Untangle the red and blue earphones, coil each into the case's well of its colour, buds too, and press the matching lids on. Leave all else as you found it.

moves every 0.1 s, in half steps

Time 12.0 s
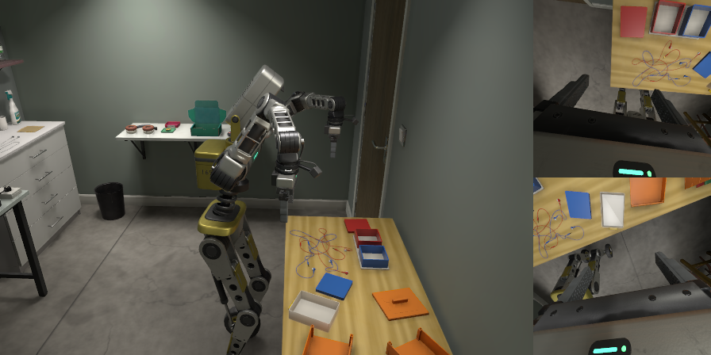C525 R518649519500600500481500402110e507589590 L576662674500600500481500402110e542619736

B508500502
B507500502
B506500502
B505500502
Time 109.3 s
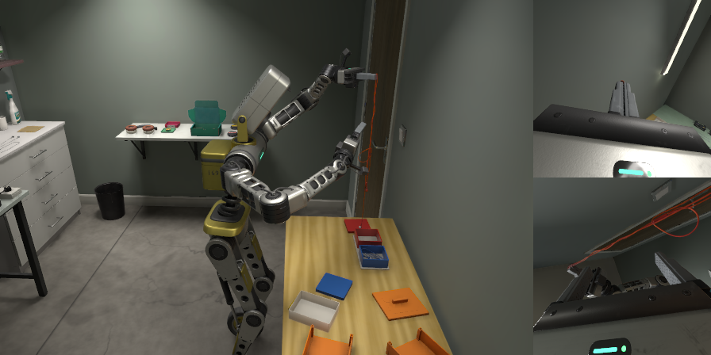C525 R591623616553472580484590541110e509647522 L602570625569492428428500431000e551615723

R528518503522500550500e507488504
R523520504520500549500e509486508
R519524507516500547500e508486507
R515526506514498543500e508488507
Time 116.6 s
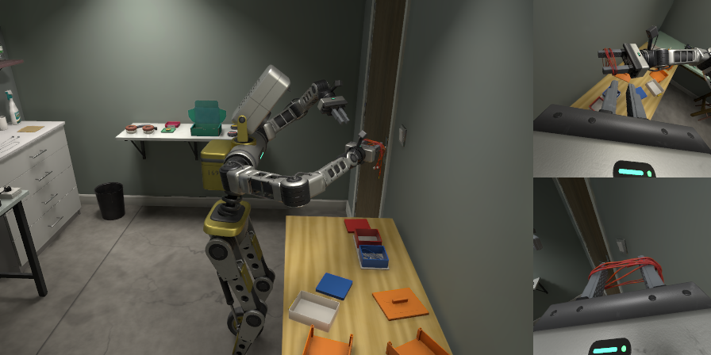C525 R608635632562496578578500438054e525641535 L582620649539548421410500456016e541633749

R500500500
hold
hold
hold
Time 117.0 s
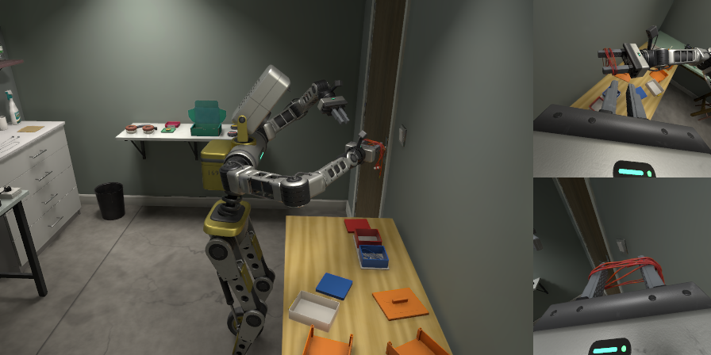C525 R608635632562496578578500438055e525641535 L582620649539548421410500456016e541633749

hold
hold
hold
hold
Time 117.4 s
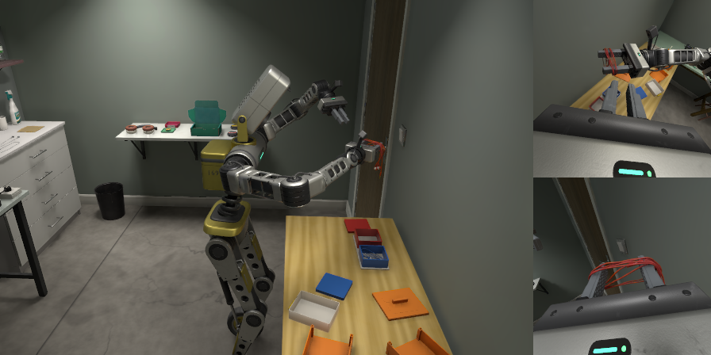C525 R608635632562496578578500438055e525641535 L582620649539548421410500456016e541633749

hold
hold
hold
R502508508 L501506503502500501500
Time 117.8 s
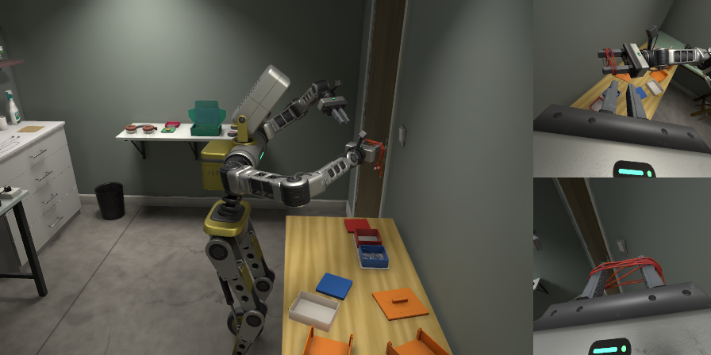C525 R608635632562496578578500438055e525641535 L582620649539548421410500456016e541633749

R508518518499502502500 L500514507503500502500
R514534536496502502500 L502528513505498503500
R520546549496504502500 L502542520507498504500
R523562555496504502500 L503558527509498505500
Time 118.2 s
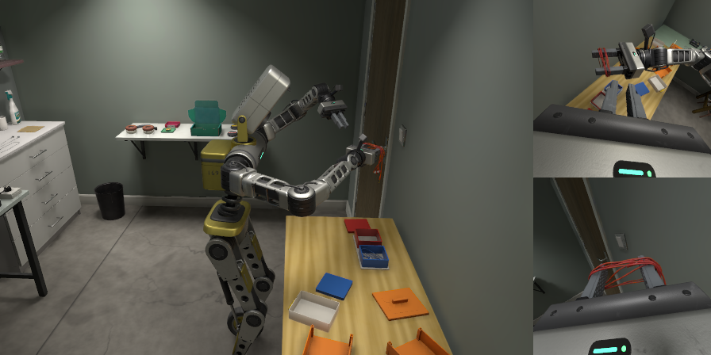C525 R612644640564499577577500436055e531652541 L582627652538552424411500455016e540636751

R522576553495506504500 L504572533512498507500
R516586540495506504500 L505582535515498506500
R510594522497506505500 L504588540515498506500e471522525
R507602509495504504500 L503590541516498509500
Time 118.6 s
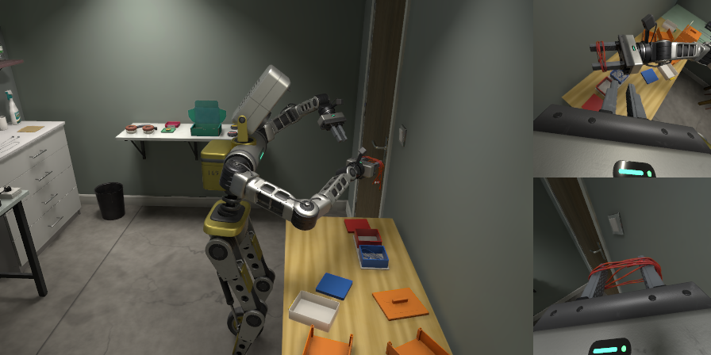C525 R615663648567504574574501433055e535669550 L583645660537562431412500453016e535641756

R502606501495504504500 L503590541516498509500
R501606494495506504500 L506592541516496509500
R501608494495506504500 L506590541516496509500
R502608497495504504500 L503590541516498509500
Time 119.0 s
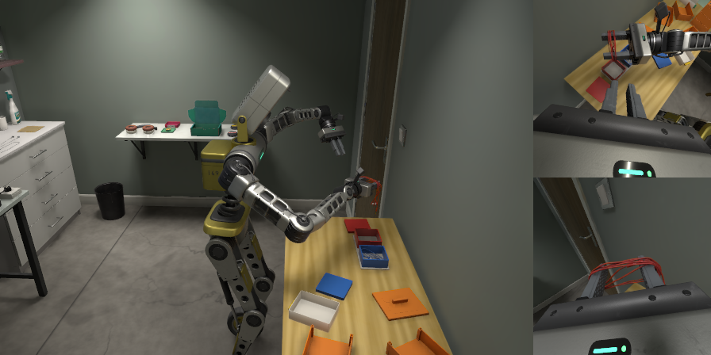C525 R615687647569509572572500430055e530684553 L584665669534572439413499451016e529646761

R502608497494504506500 L503590541517498507500
R500606496494506506500 L503584539515498506500
R500606496493508508500 L503576534512498507500
R501600494490512513500 L503562530510498506500
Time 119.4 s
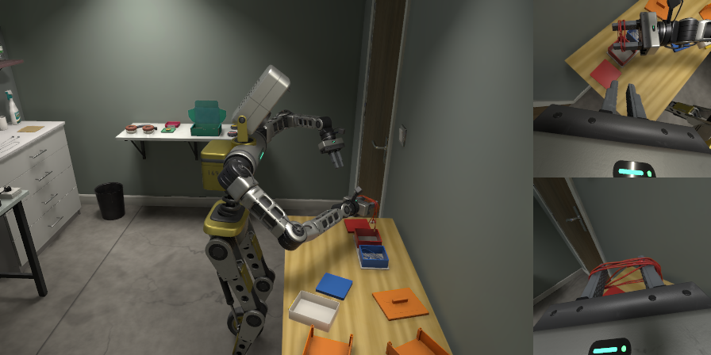C525 R616710646572516567568500427055e525695558 L585683677530579447413500450016e525650763

R502590492485512517500 L503548523509498505500
R501572487483512520500 L503532515507498504500
R498554483481512524500 L501520510
R498542480480512526500
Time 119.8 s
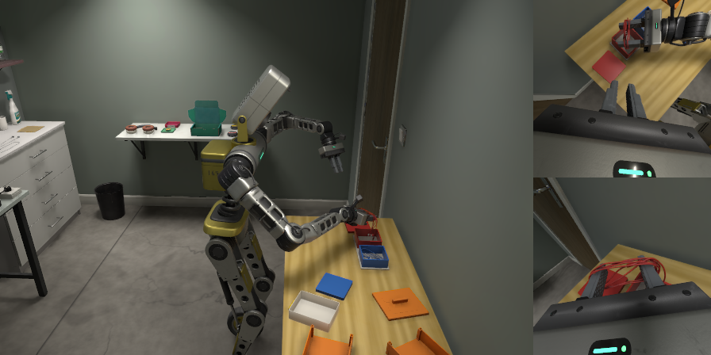C525 R616724643574536557561501421055e524699561 L586689680529582450414500449016e524652763

R496532479478510526500
R496530479477510528500
R495530476478512529500
R495530476479512527500 L500500500
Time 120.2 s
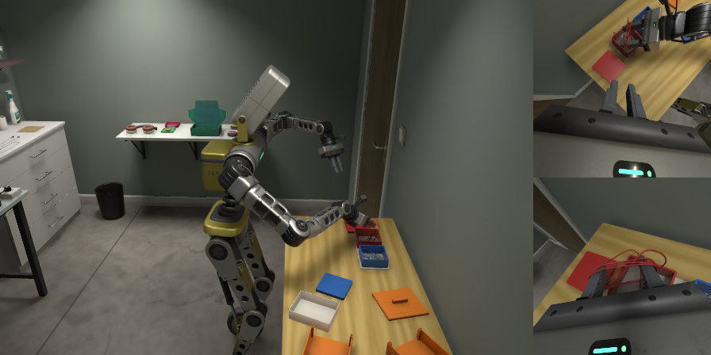C525 R615731638568559544554500416055e528693561 L586689680529582450414500449016e524652763

R495530476478510526500
R496528479477506528500
R495528481478504529495e530462520
R497530482478502526500e531462525
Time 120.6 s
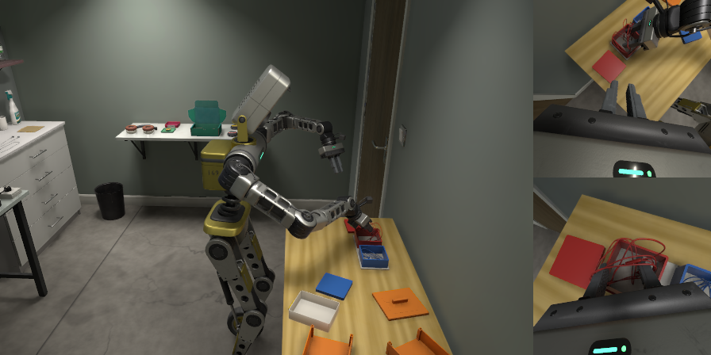C525 R614738633555578529551496414050e534687564 L586689680529582450414500449016e524651763

R497530485478498526500e528472535
R496530486477496528500
R498526487477496528500
R497524489479496525500
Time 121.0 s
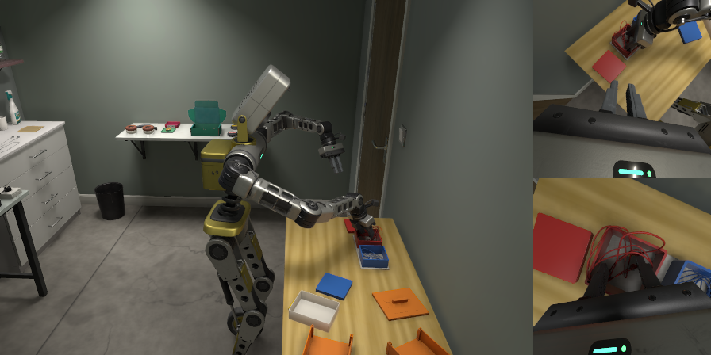C525 R613744630537591516554492416050e539682573 L586689680529582450414500449016e524651763

R496522491482496522500
R498516492488496516500
R499508495492498509500
hold
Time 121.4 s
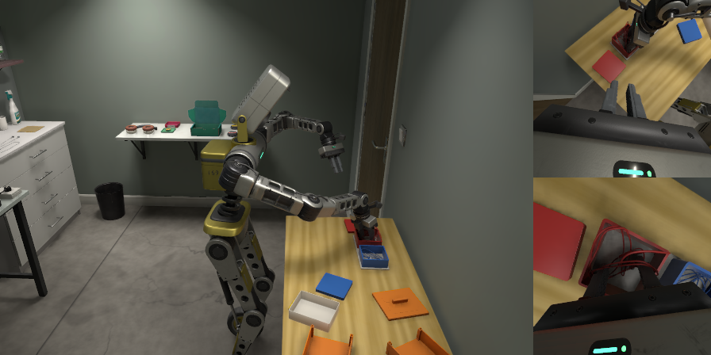C525 R613746629528596509557491418050e541679581 L585689680529582450414500449016e524651763

hold
hold
R500504500500500500490
R500504500500500500490
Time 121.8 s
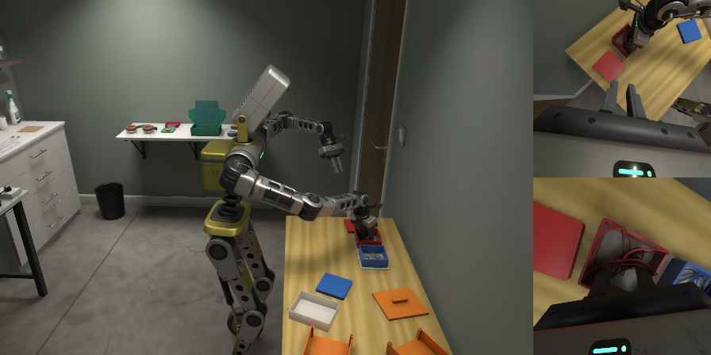C525 R613747629528596508557491418040e541679581 L585689680529582450414500449016e524651763

R500502500502500501492
hold
hold
hold
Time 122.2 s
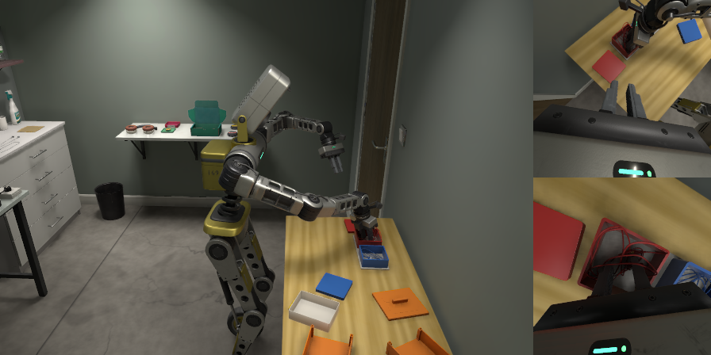C525 R613747629527596509557492418031e541680581 L586689680529582450414500449016e524651763

hold
hold
R500498500500502500500
R498490499
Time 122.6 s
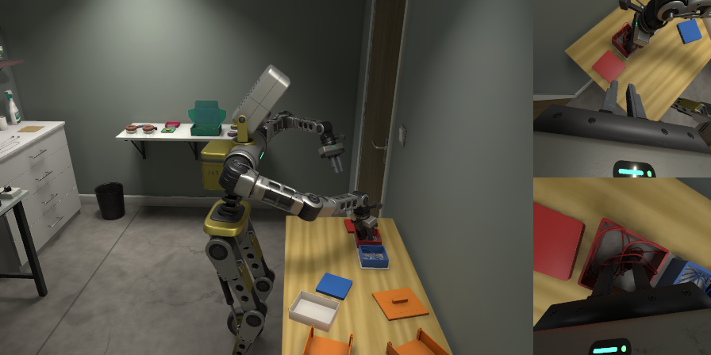C525 R612746629527596509556492418031e541679581 L586689680529582450414500449016e524651763

R497476498498504499500
R492460498500508500500
R490450497500510500500
R491446495500510500500
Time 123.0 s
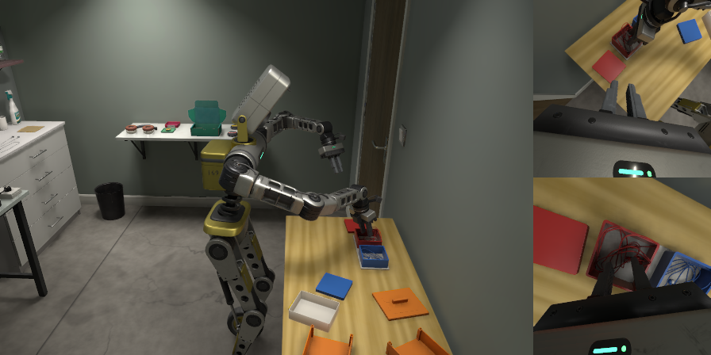C525 R611737628528596507552491415031e542676577 L586689680529582450414500449016e524651763

R491448495500510500500
R490450497500510500500
R492456498500508500500
R494470499500506500500
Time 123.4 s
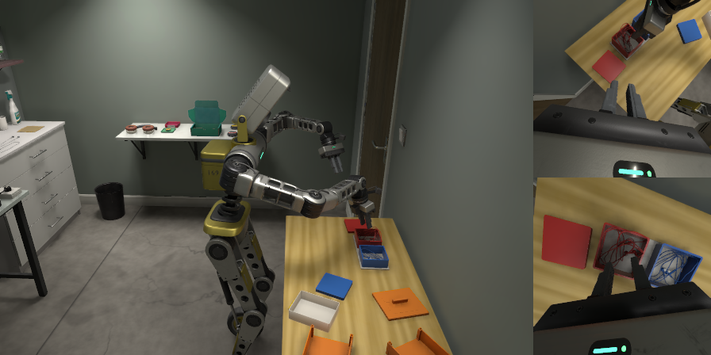C525 R609727628529596505546491412031e543672573 L585689680529582450414500449016e524651763

R497484498
hold
R500498500
hold
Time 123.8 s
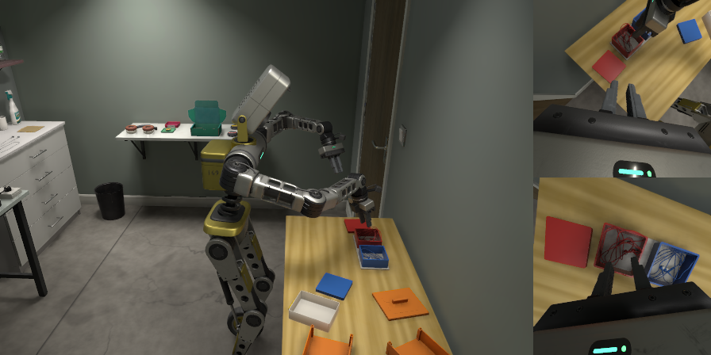C525 R609726627529596505545491411031e543671572 L586689680529582450414500449016e524651763

hold
R500502500512540503500
R500502500525580505500e498520508
R500502500527596505500
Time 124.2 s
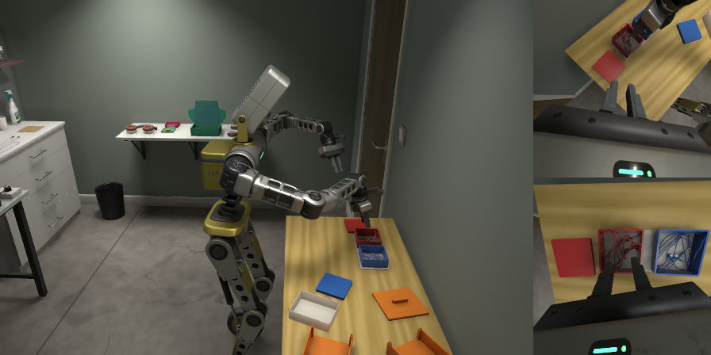C525 R609726627528596505509503400031e543673573 L586689680529582450414500449016e524651763

R500500500527596505500
R500498500529596506500
R500500500529596506500
R500502500527596505500
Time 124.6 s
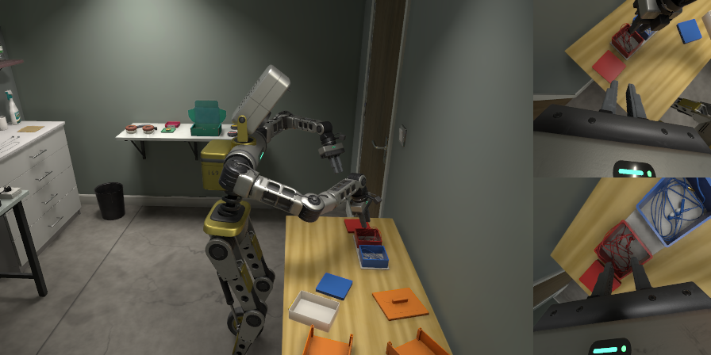C525 R609726627528596505441521422031e542676574 L586689680529582450414500449016e524651763

R500500500527596505500e494524510 L501502498502500501506
R500500500527596505500 L506506494502498501500e511494497
R500500500527596505500 L513512487504496500500
R502500501527594505500 L522526474509494501500
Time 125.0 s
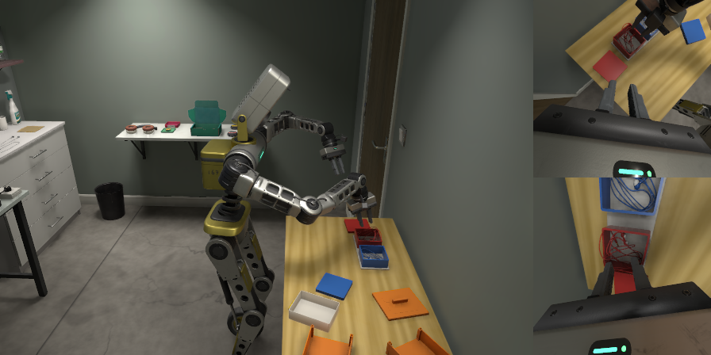C525 R609726628528596505405529485031e540680576 L587691678530583453415501448022e527651762

R498502499527588505540e493524508 L531540463512490503500
R494502490517558503540 L542550453514486504500e574504449
R485504477506524501540 L548554447516486505500e581502434
R474504457499508502539 L549554445519486504500e580506424
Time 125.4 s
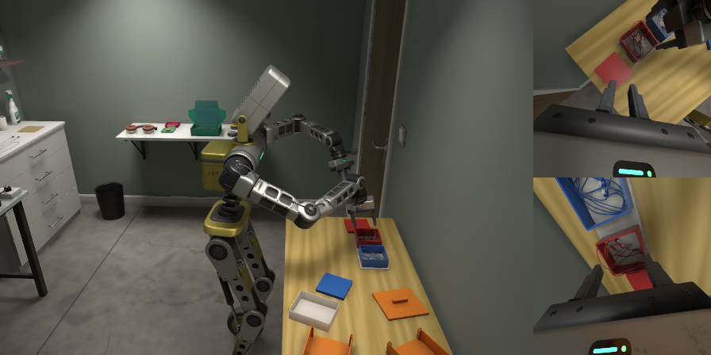C525 R606726624528596504406526522071e539684575 L597702668531589466420504440022e542652751

R461508435498506503500 L547556444519484504500
R452510420499508506500 L547556444519484504500
R445514412499510506500 L547556444519486504500
R443514408497512505500 L547556444519486504500
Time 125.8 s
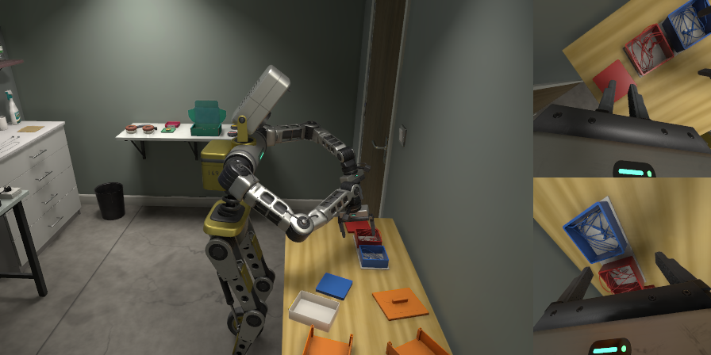C525 R596729607525597501407524528110e531688560 L607714656530594482427511433022e557655732

R441512407496512507500e446516426 L546554446516484505500
R441512407498510508500 L548554447517484503500
R441514407499510506500 L546554446517486503500
R442514405497512505500 L542550448516488505500
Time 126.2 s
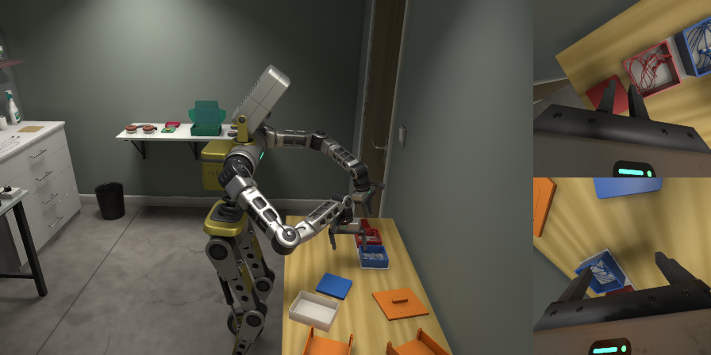C525 R583731586521598498409520536110e519691544 L617726644528596498434518427022e564660709

R441512407497512505500 L536542459514488504500
R443512408498512508500 L526530471509492501500
R444512409498512508500 L515518483504496500500
R449510417497510505500 L509514493
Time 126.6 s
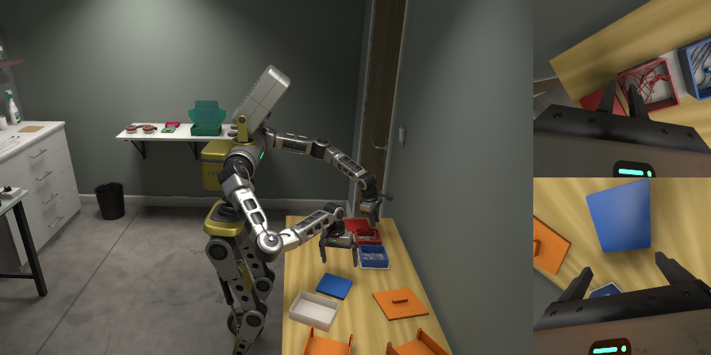C525 R572734569517598494411517543110e504688530 L621732638527596505438521424022e564664692

R456508430498508503500 L504518498
R468506451500506504500 L500524500500500500500
R481504470 L499530502
R492502486 L502528501
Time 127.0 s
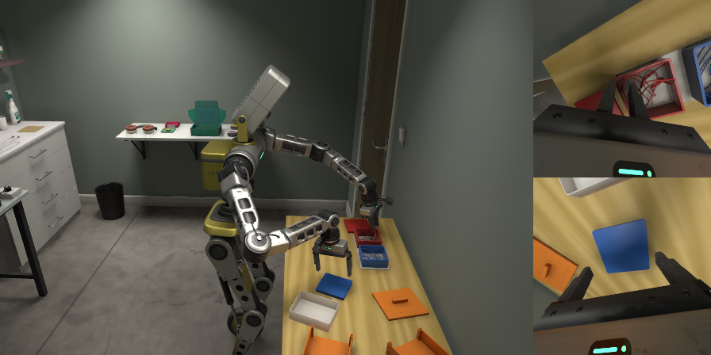C525 R564735557514599493413515546110e495684524 L622738638527596506438521424022e564666690

L500520500
L498510499
hold
hold
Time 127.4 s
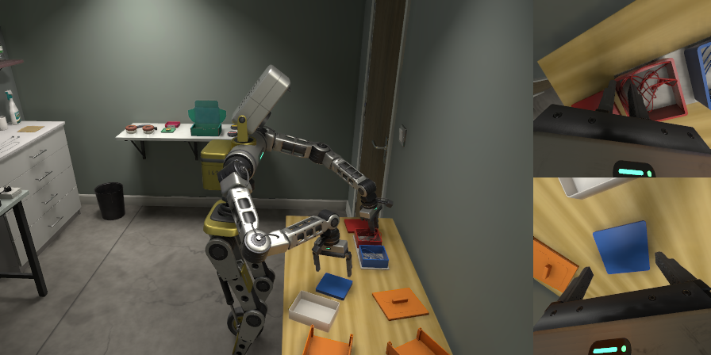C525 R564735557514599493413515546110e494684524 L622739638527596505438521424022e563668689

L500500500500500500478
hold
hold
hold
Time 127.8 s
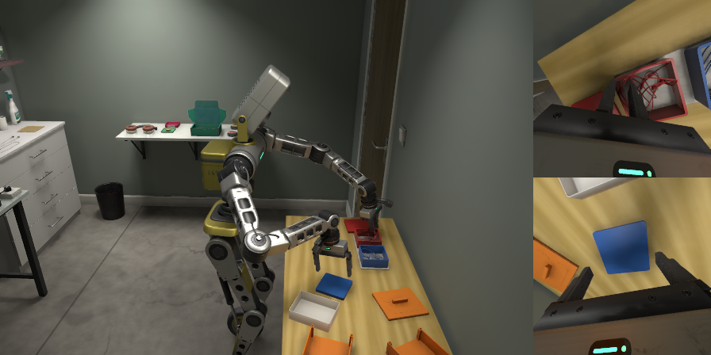C525 R564735557514599493413515546110e494684524 L622739638527596505438521424011e563668689

hold
hold
L498498496
L493494491
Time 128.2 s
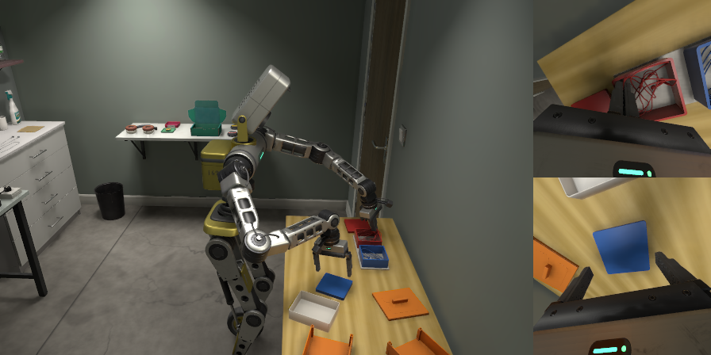C525 R564735557514599493413515546110e495684524 L622739638527596505438521424001e563668689

L489500487
L488514486
L489526487
L497532494
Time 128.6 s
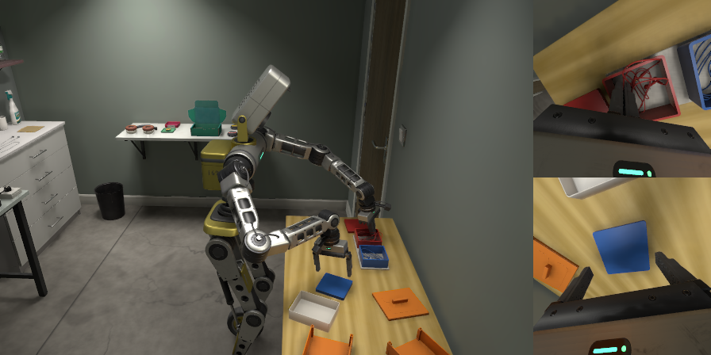C525 R564735557514599493413515546110e495684524 L619742635527596505438521424001e563669687

L499532497e495512485
L498526499e497506489
L500514500500500500513
hold
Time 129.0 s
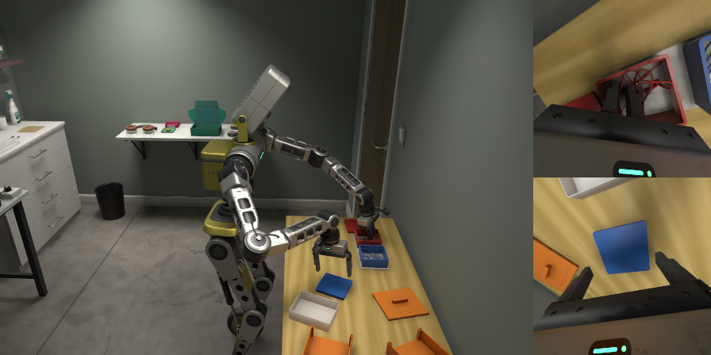C525 R564735557514599493413515546110e495684524 L619747635527596506438521424014e562671685

hold
hold
hold
hold
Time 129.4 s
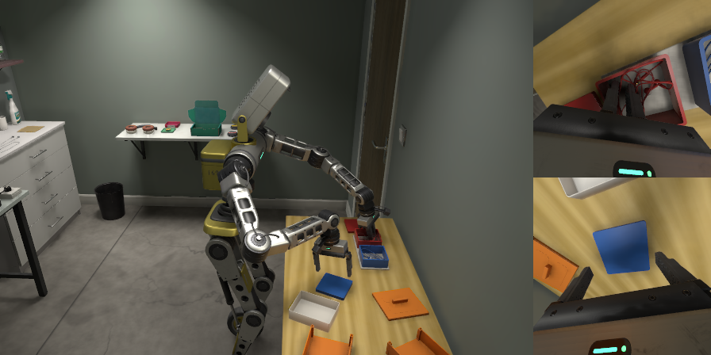C525 R564735557514599493413515546110e495684524 L619747634527596505438521424014e562671685

hold
hold
hold
hold
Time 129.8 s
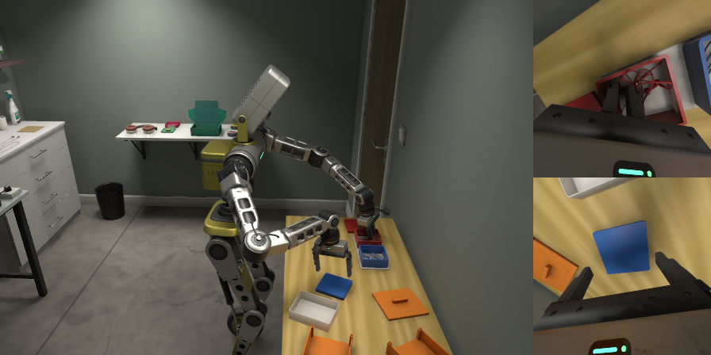C525 R564735557514599493413515546110e495684524 L619747634527596505438521424014e562671685

hold
hold
hold
hold
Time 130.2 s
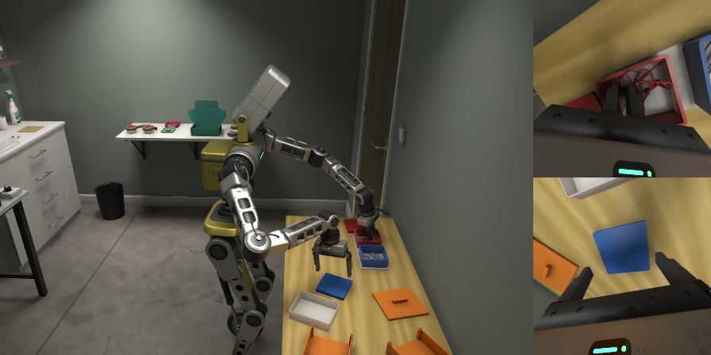C525 R564735557514599493413515546110e495684524 L619747635527596505438521424014e562671685

hold
hold
hold
hold
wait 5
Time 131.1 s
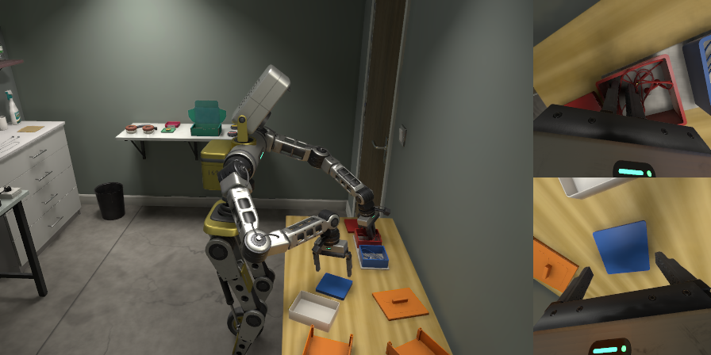C525 R564735557514599493413515546110e495684524 L619747635527596505438521424014e562671685

hold
hold
hold
hold
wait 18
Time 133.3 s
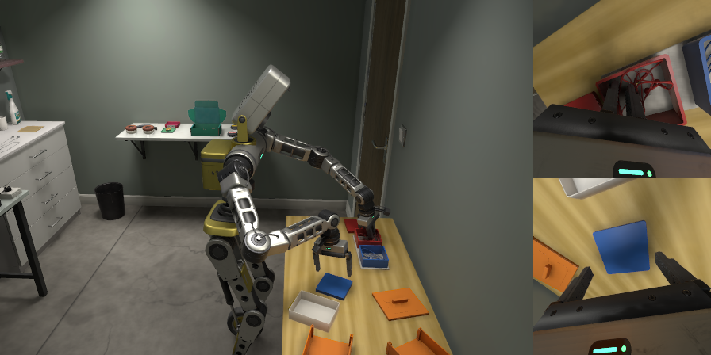C525 R564735557514599493413515546110e495684524 L619747635527596505438521424014e562671685

hold
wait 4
L500496500
L500490500
L500478500
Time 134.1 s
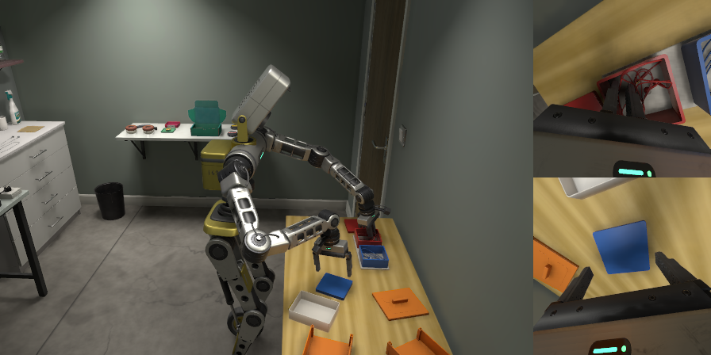C525 R564735557514599493413515546110e495684524 L619746634527596505438521424014e562671685

L500462500
L500448500
L500440500
L500440500
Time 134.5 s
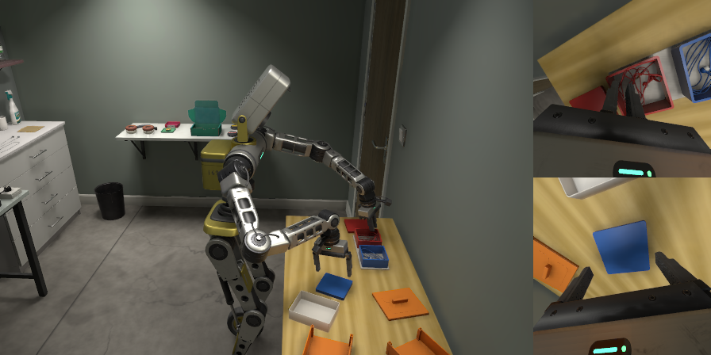C525 R564735557514599493413515546110e495684524 L619734634527596505438521424014e564666688

L500446500
L500458500
L500472500
L502486501
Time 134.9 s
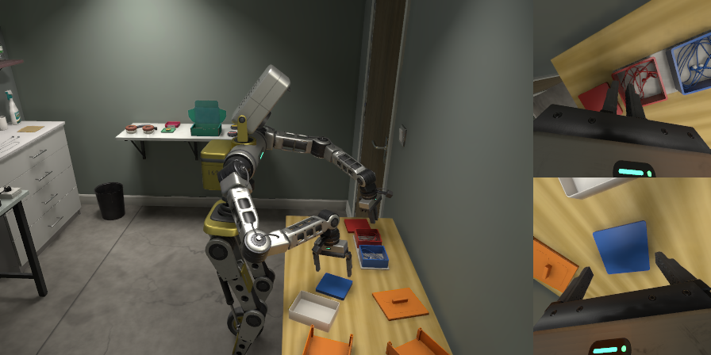C525 R564735557514599493413515546110e494684524 L619726634527596505438521424014e565661690

L500494500
hold
hold
hold
L501502498500504500522
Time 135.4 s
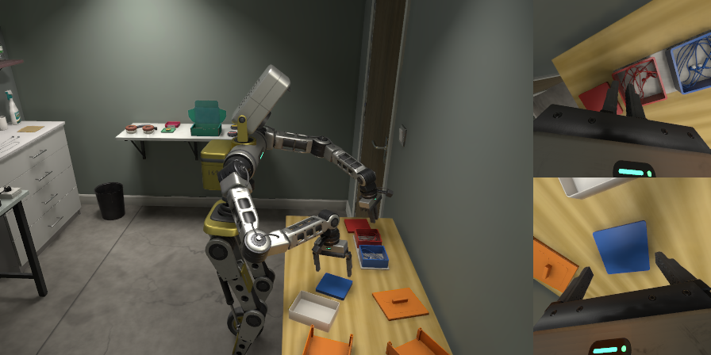C525 R564735557514599493413515546110e495684524 L619726634527596505438521425014e565661690

L502504497500510500500
L503506490500518500500
L505506487501524498500
L505508484499532497500e502500497
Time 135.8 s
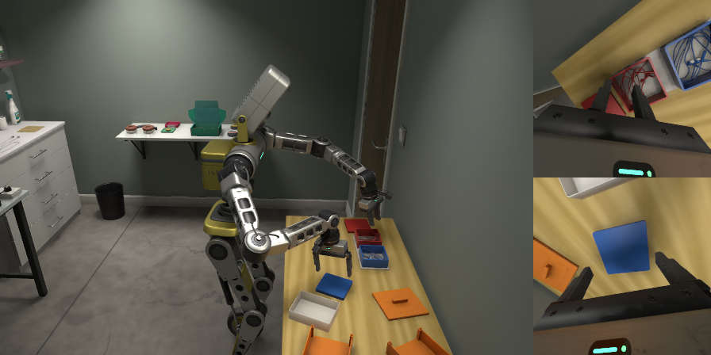C525 R564735557514599493413515546110e495684524 L620727632528596502428522435036e565661690

Re499506502 L506510482498536499500e501500498
L508510482500538500500
L507510481500538500500
L505510480498538499500
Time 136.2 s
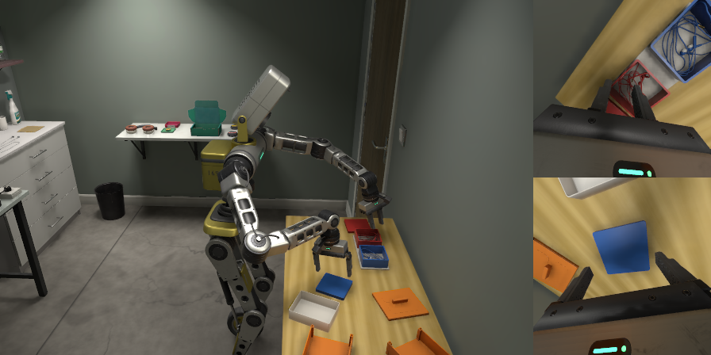C525 R564735557514599493413515546110e494684524 L621729629527596494414522455036e564662689

R500500500 L506510482498536499500
L504510481500536500500
L505510480500538500500
L506508482499534497500
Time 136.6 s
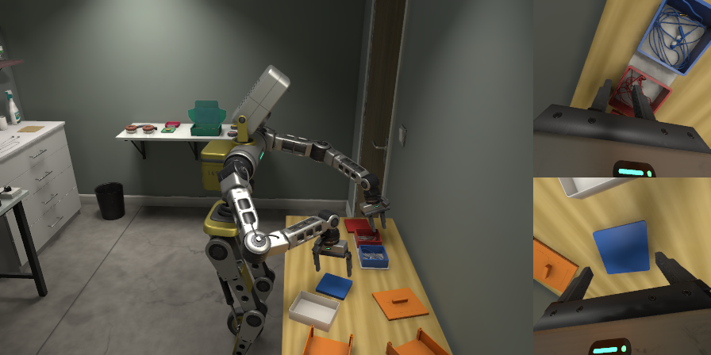C525 R564735557514599493413515546110e494684524 L622731624524596486404522483036e564665687

L504508486498528499500
L502506492500520500500
L503504495500512500500
L500508496500506500500
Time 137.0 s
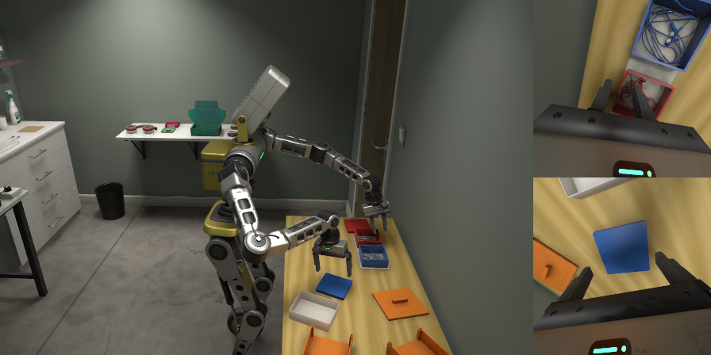C525 R564735557514599493413515546110e494684524 L623732622523596482403522496036e563666685

L498516499
L500524500
L502530501
L500528500
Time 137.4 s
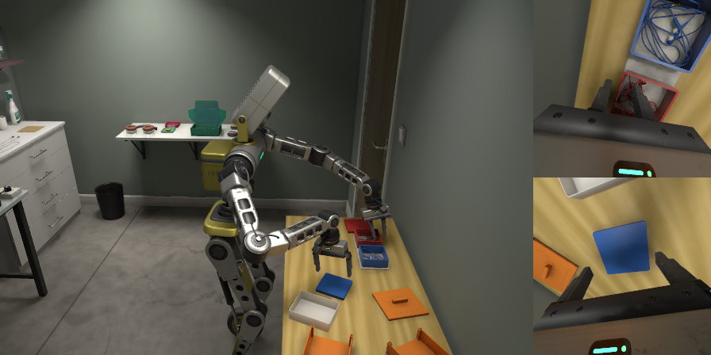C525 R564735557514599493413515546110e494684524 L623738622522596482403522497036e562669683

L500520500
hold
L500502500
L500500500500500500464
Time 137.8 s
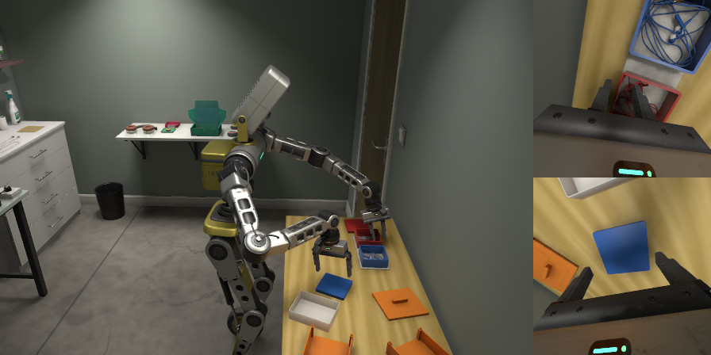C525 R564735557514599493413515546110e494684524 L623740622523596482403522497036e562670682

hold
hold
hold
hold
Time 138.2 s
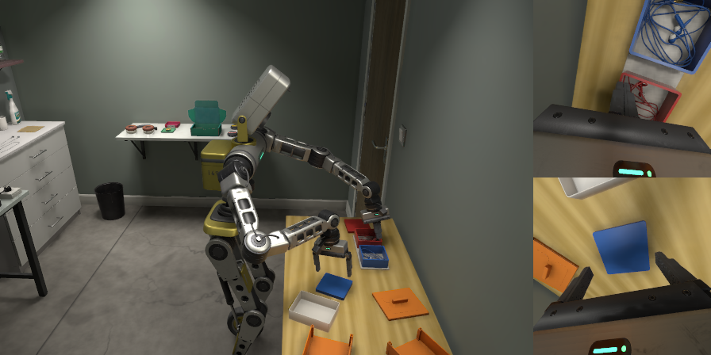C525 R564735557514599493413515546110e494684524 L623740622522596482403522497000e562670682

L493494500
L485492503
L476500505e506492529
L475514504e503500523
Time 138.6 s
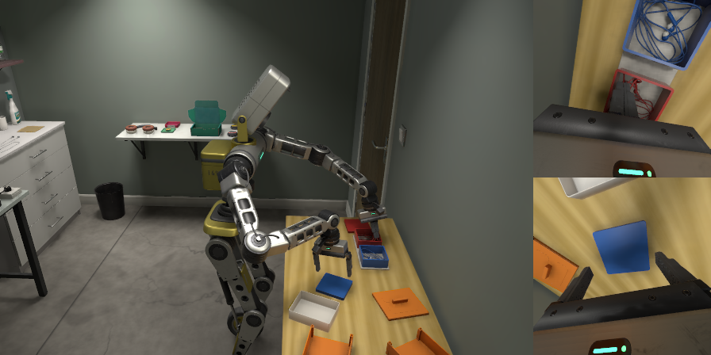C525 R564735557514599493413515546110e494684524 L620739623523596482403522497000e563669686

L483528502e498512508
L493534500e496516495
L498530499
L500520500500500500514
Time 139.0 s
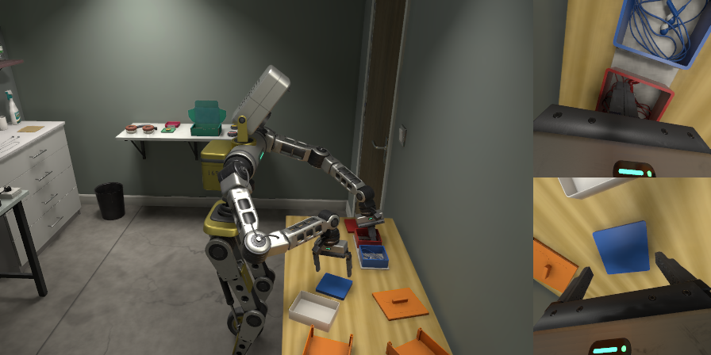C525 R564735557514599493413515546110e494684524 L618746623522596482403522497000e562672686

L500510500
hold
hold
hold
